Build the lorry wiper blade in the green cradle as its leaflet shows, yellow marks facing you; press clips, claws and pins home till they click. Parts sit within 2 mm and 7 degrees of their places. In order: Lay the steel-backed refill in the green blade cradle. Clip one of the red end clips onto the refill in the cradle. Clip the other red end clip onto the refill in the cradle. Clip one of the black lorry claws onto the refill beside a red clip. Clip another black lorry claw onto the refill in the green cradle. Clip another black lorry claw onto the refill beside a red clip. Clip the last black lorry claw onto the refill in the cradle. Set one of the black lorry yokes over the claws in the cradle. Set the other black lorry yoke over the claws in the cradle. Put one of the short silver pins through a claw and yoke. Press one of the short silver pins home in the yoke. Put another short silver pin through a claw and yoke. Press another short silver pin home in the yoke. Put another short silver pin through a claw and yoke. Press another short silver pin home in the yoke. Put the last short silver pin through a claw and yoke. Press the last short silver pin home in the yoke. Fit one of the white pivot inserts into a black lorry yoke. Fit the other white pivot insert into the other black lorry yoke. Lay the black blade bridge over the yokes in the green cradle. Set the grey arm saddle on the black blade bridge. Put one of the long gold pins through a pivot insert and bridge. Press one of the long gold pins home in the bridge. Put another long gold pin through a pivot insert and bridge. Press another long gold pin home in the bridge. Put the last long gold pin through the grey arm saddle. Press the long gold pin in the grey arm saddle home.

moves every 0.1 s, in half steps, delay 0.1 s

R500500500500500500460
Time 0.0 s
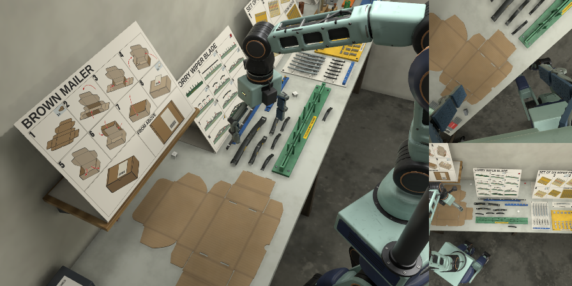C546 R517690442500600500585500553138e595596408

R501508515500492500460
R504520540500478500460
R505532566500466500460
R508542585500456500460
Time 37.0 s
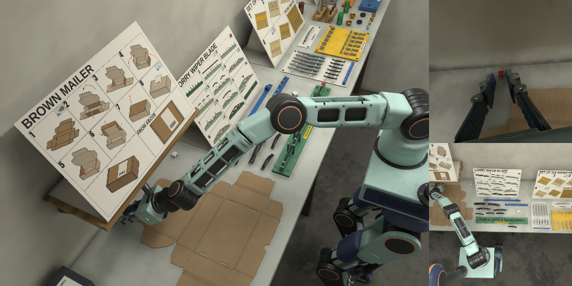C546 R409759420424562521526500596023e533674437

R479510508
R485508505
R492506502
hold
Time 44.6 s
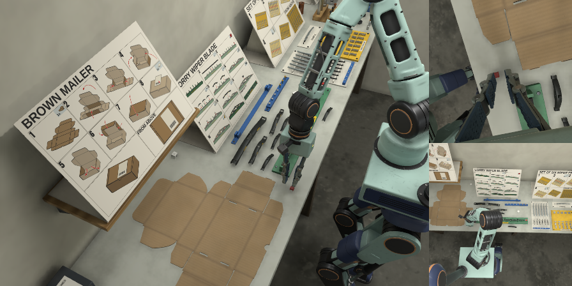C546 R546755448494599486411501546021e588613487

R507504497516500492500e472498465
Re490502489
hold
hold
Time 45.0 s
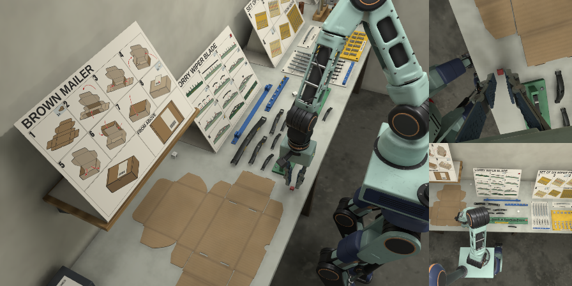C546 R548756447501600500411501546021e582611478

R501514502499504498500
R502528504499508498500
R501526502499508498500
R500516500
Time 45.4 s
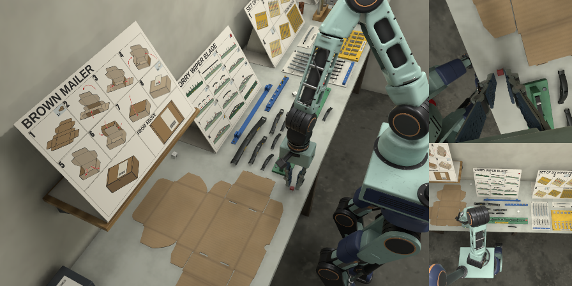C546 R548759447502600499413502549021e579613478

R500508500
R500502500
hold
R500500500501500502479
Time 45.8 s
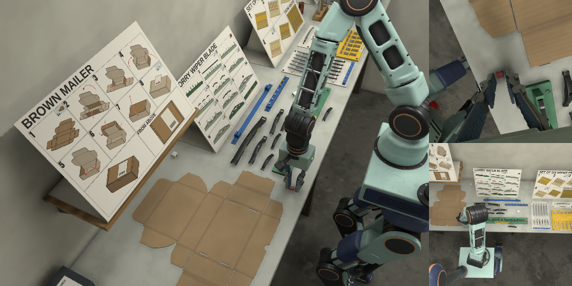C546 R548761447502600499414502550021e577614478

R500500500
hold
hold
hold
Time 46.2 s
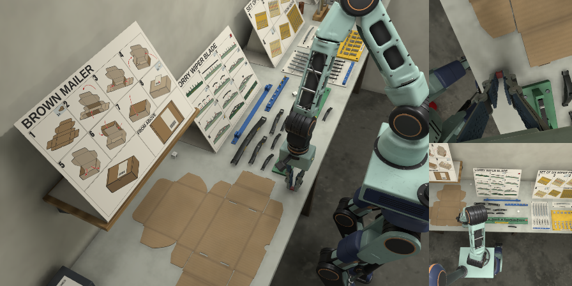C546 R548761447501600499414501550012e577614477

hold
hold
hold
R500490500
R500478504
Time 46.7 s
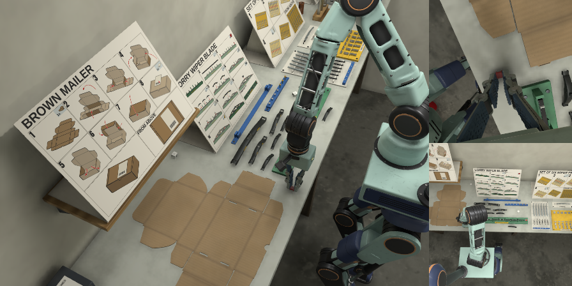C546 R548761447501600499414502550011e577614477

R495462522500498500500
R488452544499496498500
R480458565499494498500
R477470577500494500500
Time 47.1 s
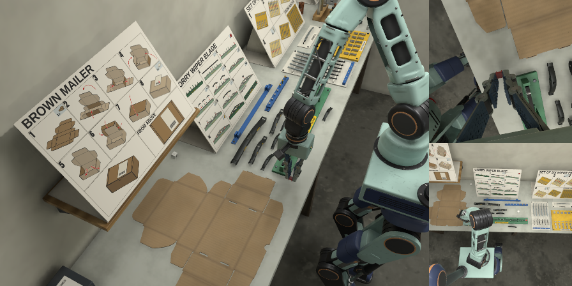C546 R546752453501600499413502549011e586610480

R481486571500496500500
R485496556502496499500
R491502531
hold
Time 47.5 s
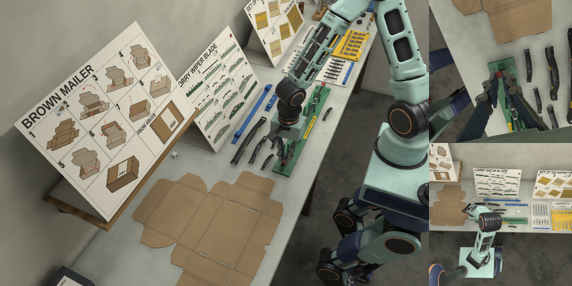C546 R542750467502600499411502545011e593611488

R498500501501500502500
R500500500
hold
hold
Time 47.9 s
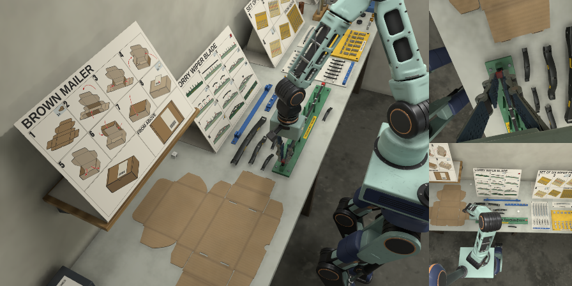C546 R542750467501600499411501545011e593612488

R500506500
R500514500
R498516501
R500512500
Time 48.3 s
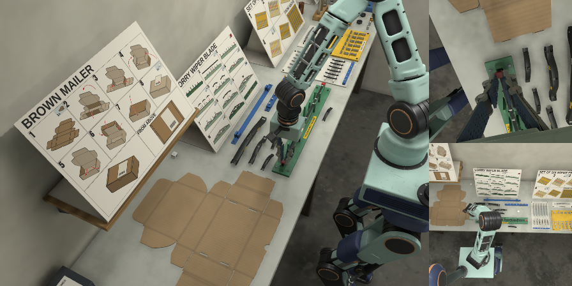C546 R542752467501600499411502545011e591612489

R500512500
R500512500
R500514500
R500516500
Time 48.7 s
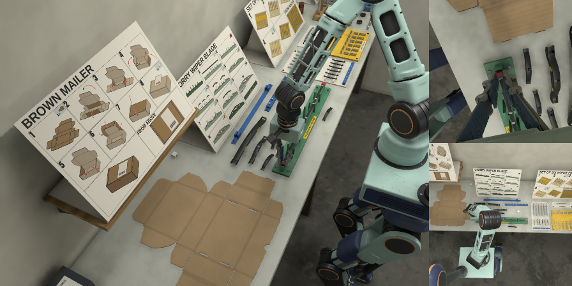C546 R542753467501600499411501545011e590613489

R500518500
R500516500
R500510500
R500504500
R500502500
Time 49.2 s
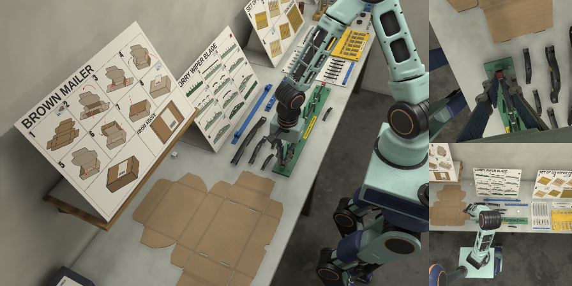C546 R542753468501600499411501545011e590613489

hold
hold
R500502500500500500510
R500502500500500500509
hold
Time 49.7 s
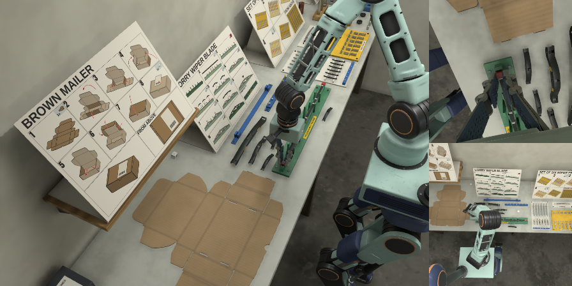C546 R542753468501600499411501545014e590613489

hold
R500494500
R500484500
R494474505500502500500e519494502
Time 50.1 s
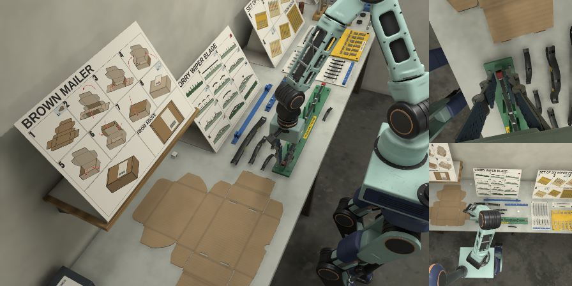C546 R542753467501600499411501545021e590613489

R479470512500506500500e517498507
R462482523500508500500
R449504531500510500500
R450522531500510500500
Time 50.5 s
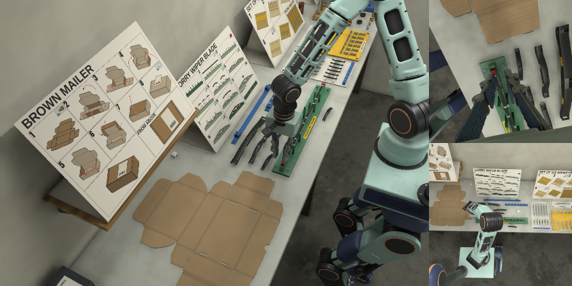C546 R538748470501600499413501549021e593613490

R463530525500508500500
R477524513
R489510505501502502500
hold
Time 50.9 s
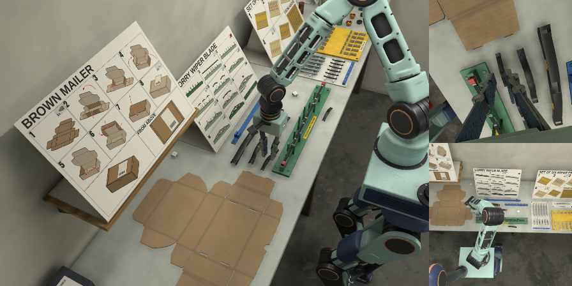C546 R529753475502600499415502553021e586619495

hold
hold
R500520500
R500538500
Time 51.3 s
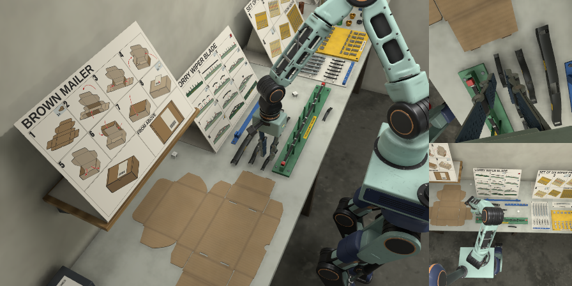C546 R529753475501600499416501554021e586619494

R500534500
R500520500
R500508500501500502500
hold
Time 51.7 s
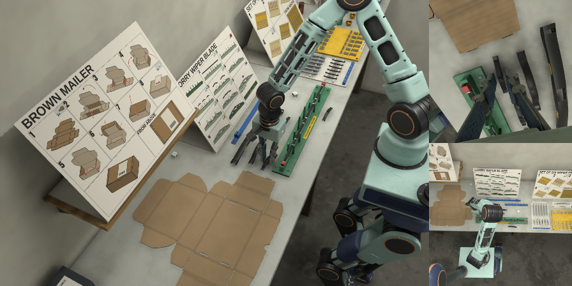C546 R529760475501600499416501554021e582622495

hold
R500500500500500500479
hold
hold
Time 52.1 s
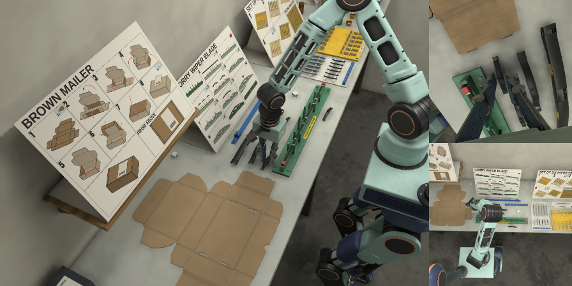C546 R529760475500600499416501554017e581622495

hold
hold
hold
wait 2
R502490499
